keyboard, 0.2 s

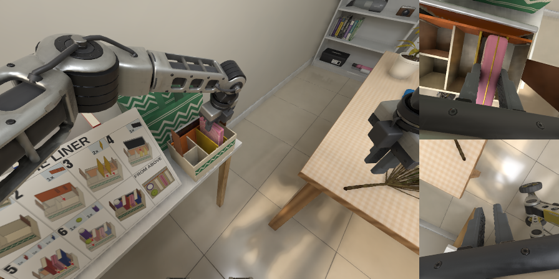R 341 304 191, 17 98 -1, -5 0 -100, 15. L 8 424 421, -20 96 19, 72 1 69, 25. Base. Head 0 50. Camera 574, 0 77 64, 100 0 0

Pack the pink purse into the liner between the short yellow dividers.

L> f17 x25
